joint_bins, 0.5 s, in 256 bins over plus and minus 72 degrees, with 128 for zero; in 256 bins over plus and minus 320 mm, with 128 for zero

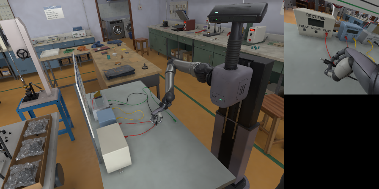R joints 64 92 80 137 10 45 -49, 406 -225 877, 31 46 -83, 80 -60 -3, 2, tips 15 28 90, 15 47 91, 6 38 53, -8 36 47. Torso joints 791. Base. Camera 872 524 1606, -40 -77 -49, -86 51 -10

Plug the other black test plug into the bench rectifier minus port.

134 77 140 93 152 176 156 0 128 128 128 128 128 128 128 128 128 128 128 128 128 128 128 128
